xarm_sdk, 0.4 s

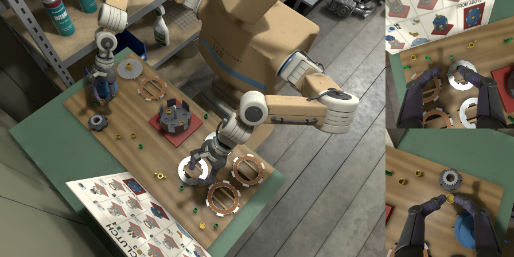R 586 -211 98, 47 17 -86, 35 -94 0, 14, tips 0 -15 146, 0 16 146. L 537 246 135, 48 -11 -87, -23 -97 0, 33, tips 0 25 146, 0 -24 147. Base. Camera 731 404 970, -32 -30 -90, -72 70 2
right.set_servo_cartesian([585.8, -210.6, 97.6, 179.8, -30.3, 20.3])
right.set_gripper_position(92)
right.move_thumb(0.0, -14.6, 145.7)
right.move_index(0.0, 15.7, 146.3)
left.set_servo_cartesian([536.6, 245.6, 135.4, -180.0, -29.5, -13.1])
left.set_gripper_position(220)
left.move_thumb(0.0, 25.2, 146.3)
left.move_index(0.0, -24.0, 146.9)
base.move(0.0, 0.0, 0.0)

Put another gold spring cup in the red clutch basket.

right.set_servo_cartesian([520.1, -139.6, 120.5, 180.0, -30.0, 29.8])
right.set_gripper_position(2)
right.move_thumb(0.0, -7.9, 143.2)
right.move_index(0.0, 4.8, 142.7)
left.set_servo_cartesian([593.3, 326.0, 103.4, -179.6, -30.0, -16.2])
left.set_gripper_position(221)
left.move_thumb(0.0, 24.8, 146.2)
left.move_index(0.0, -23.9, 146.8)
base.move(0.0, -0.1, 0.0)
